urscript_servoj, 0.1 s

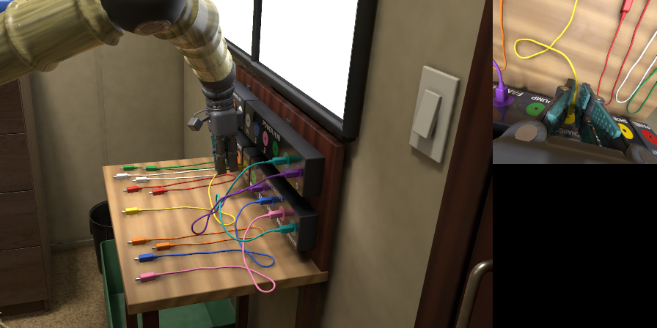R joints 132 49 34 111 -78 -60 69, 718 -340 844, 11 -5 -99, 38 93 0, 12. Torso joints 523. Camera -18 -1250 1366, 60 69 -41, 76 -65 4
servoj([2.3020, 0.8542, 0.5954, 1.9293, -1.3642, -1.0396, 1.2110])
rq_move(228)
set_torso([0.523])

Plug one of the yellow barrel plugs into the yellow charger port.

servoj([2.2975, 0.8504, 0.5969, 1.9153, -1.3596, -1.0386, 1.2008])
rq_move(255)
